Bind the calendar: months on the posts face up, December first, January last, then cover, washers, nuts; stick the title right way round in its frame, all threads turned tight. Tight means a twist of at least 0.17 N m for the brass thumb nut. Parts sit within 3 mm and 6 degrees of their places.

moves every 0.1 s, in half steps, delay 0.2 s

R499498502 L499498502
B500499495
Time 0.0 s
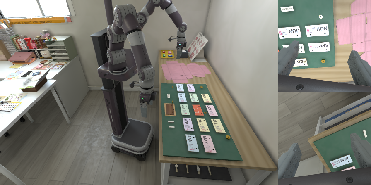C536 R503638401500600499536500593094e481526437 L577626549500600501536499593094e529519559

B501495484
B502490468
B503485454
R496502493 B504482443
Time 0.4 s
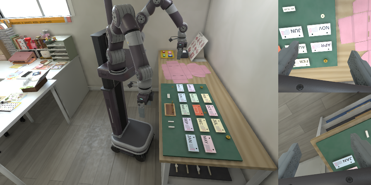C536 R497638397500600499541501591094e477526434 L578626542500600501541500591094e530519553

B504479435
B504479432
B503479433
B503481437
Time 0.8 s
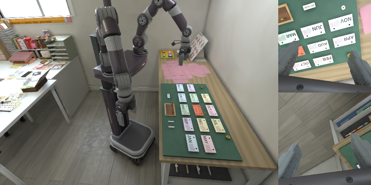C536 R469638383500600500557500582094e457526424 L576626509500600501557499582094e532519531

B503483444
B503486456
B502491471
B501496485
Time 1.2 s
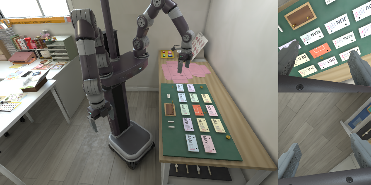C536 R443638376500600500570500571094e437526419 L569626483501600501570499571094e530519511

L502500506 B502499491
B507499482
B512497466
B517496451
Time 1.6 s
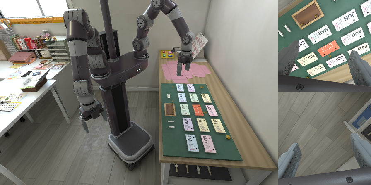C536 R436638376500600499574501567094e433526418 L568626476500600501574499568094e530519505

B521495440
B523494435
B524494431
B523494434
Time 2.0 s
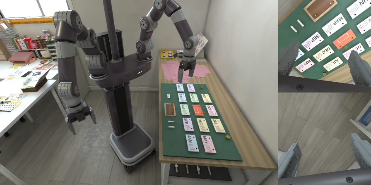C536 R418638372500600500584500554094e422526415 L565626448501600501584499554094e532519484

B522495438
B519496447
B514497460
B508498476
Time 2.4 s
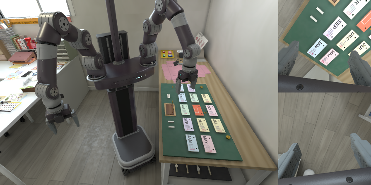C536 R397638373500600500593500537094e409526414 L556626419501600501593499537094e531519462

B503499490
hold
hold
hold
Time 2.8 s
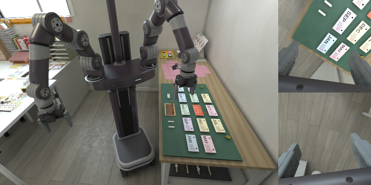C536 R392638374500600500595500533094e406526414 L553626413501600501594499533094e530519457

hold
hold
hold
hold
